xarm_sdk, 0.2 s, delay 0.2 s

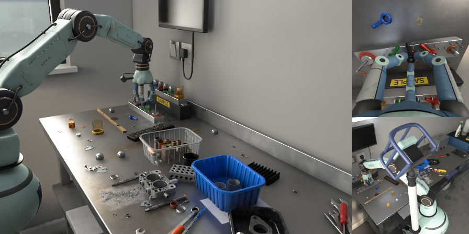R 565 249 55, 1 1 -100, 60 80 1, 15, tips 0 -15 146, 15 8 146, -13 8 147. Base. Camera -55 -1033 488, 49 80 -34, 85 -52 1
arm.set_servo_cartesian([564.8, 249.1, 55.5, 179.3, 0.4, 142.8])
arm.set_gripper_position(91)
arm.move_thumb(0.0, -14.8, 146.1)
arm.move_index(14.9, 8.2, 146.2)
arm.move_middle(-12.8, 8.1, 146.9)
base.move(0.0, 0.0, 0.0)

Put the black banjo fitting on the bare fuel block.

arm.set_servo_cartesian([564.4, 249.0, 49.7, 179.3, 0.4, 142.8])
arm.set_gripper_position(88)
arm.move_thumb(0.0, -16.4, 145.9)
arm.move_index(15.6, 8.8, 146.2)
arm.move_middle(-14.2, 8.3, 147.2)
